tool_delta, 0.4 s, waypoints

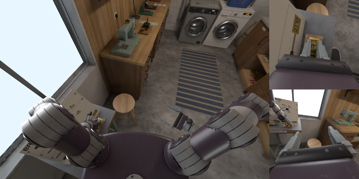R 197 646 276, -81 7 59, 52 -38 77, 94. L -290 841 290, 18 82 55, 95 1 -32, 23. Base. Camera 884, 0 81 58, 100 0 0

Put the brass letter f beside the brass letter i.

R500500500 L498500502501500499477 B500500500
